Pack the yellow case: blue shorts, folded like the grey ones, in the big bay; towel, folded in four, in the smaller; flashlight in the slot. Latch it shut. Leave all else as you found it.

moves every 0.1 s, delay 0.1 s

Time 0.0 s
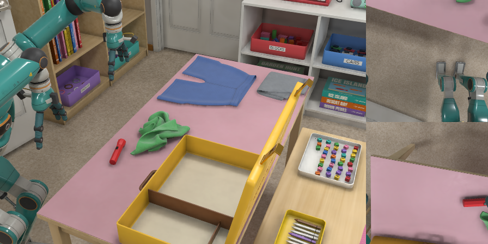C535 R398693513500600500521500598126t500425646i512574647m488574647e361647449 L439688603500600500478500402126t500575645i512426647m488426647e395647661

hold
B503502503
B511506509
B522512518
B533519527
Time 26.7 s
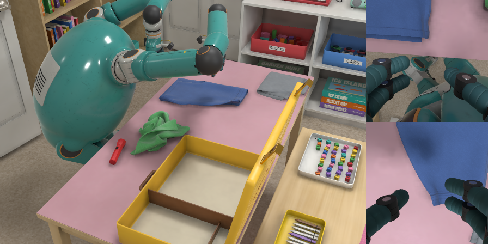C535 R532706629500600500541500591039t500471646i512527647m488527646e520659555 L472708636500600500458500409037t500527646i512474647m488474647e480650710

R490491515 L502493514
R490491516 L502494515e495495515
R491491517 L502495515
R491493516 L502495514
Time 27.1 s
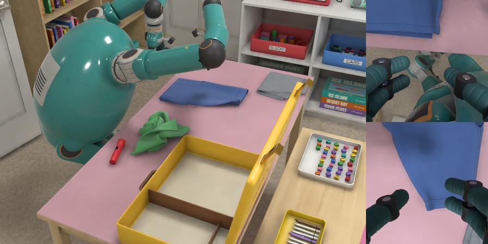C535 R528702636500600500541500591039t500471646i512527647m488527646e523656561 L473705642500600500458500409037t500527646i512474647m488474647e478649716

R491493516 L502496514
R491494516 L502497514
R491495516 L502497514
R492495515 L502497514
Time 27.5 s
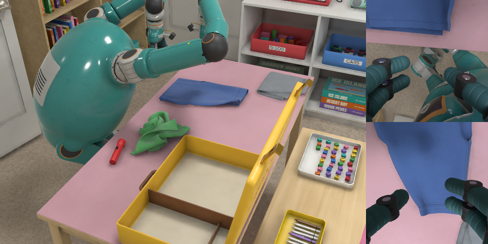C535 R524699643500600500541500591039t500471646i512527647m488527646e525653568 L473703648500600500458500409037t500527646i512474647m488474647e477648722

R493496513e501492512 L502498512
R496498508e500494507 L502499507
R498499503
L500500500
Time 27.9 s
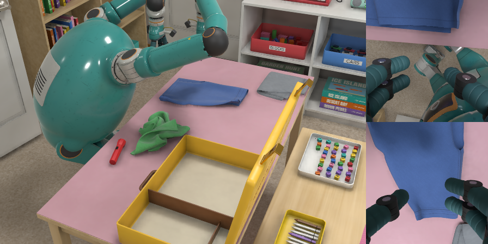C535 R521697647500600500541500591039t500471646i512527647m488527646e526651573 L474702652500600500458500409037t500527646i512474647m488474647e476649727

hold
R501500500t500496500i500504500m500504500 L500500501t500504500i500496500m500496500
R506500498500504500500t500493500i500508500m500508500 L503500504500497500500t500512500i500488500m500488500
R511501496500508500500t500493500m500507500 L506500508500493500500t500520500i500480500m500480500
R513501495500510500500 L508501510500491500500t500525500i500475500m500475500
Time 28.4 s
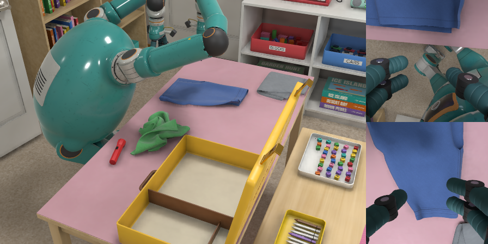C535 R522697647500600500543500590045t500468646i512530647m488531647e526651573 L474702653500600500460500409045t500532646i512470647m488470647e476649727

R514501495500511500500 L509501511500491500500t500524500i500474500m500474500
R515502495500512500500 L510501512500490500500t500518499
R515503495500513499500 L511500513500489500500
R516504495500514499500 L512500514500489500500
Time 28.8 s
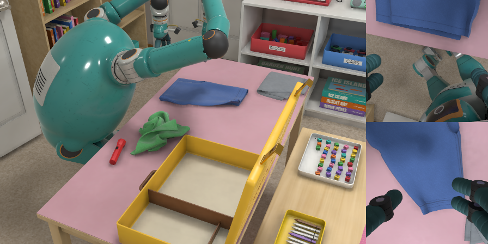C535 R528698645500600500557500582054t500464646i512535646m488535646e526652571 L478703658500600500473500404103t500560646i512440647m488440647e474650732

R516504494500514500500 L512501515500489500500t500501500
R516505494500515500500 L513502515500488500500
R516506494500515500500 L514501515500487500500
R516507495500515500500 L515501516500487500500
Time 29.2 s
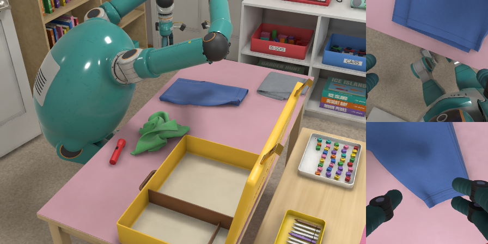C535 R535700643500600500573500568054t500464646i512535646m488535646e526654569 L483703664500600500490500401109t500564645i512438647m488438647e472651738

R516508495500516500500 L515502517501487500500
R515509495500517499500 L516502517501487500500
R515510494500517499500e498501496 L516502517500486500500e494500510
R514511494500516500500 L517502517500486500500e493499510
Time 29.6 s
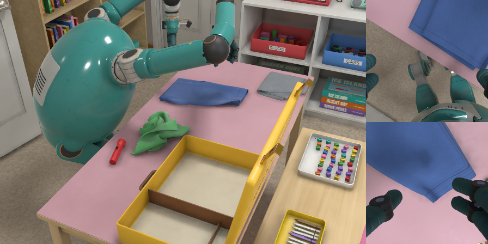C535 R543704640500600499589500546054t500464646i512535646m488535646e526656567 L491704672500600500512500401109t500564645i512438647m488438647e469652744

R513511496501517500500 L517502518500486500500
R513512496501517500500 L518503518500486500500
R512513496500517500500 L518503518500486500500
R511513496500517499500 L518503518500486500500
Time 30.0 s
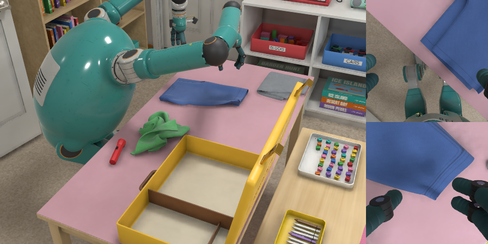C535 R548708639500600500597500525054t500464646i512535646m488535646e526657567 L497705679499600500530500405109t500564645i512438647m488438647e467653747

R510513496500517499500 L519502518500486499500
R509514497500517500500 L519503517501486499500
R509514497500517500500 L519503517501486500500
R508514497500516500500 L518503517500487500500
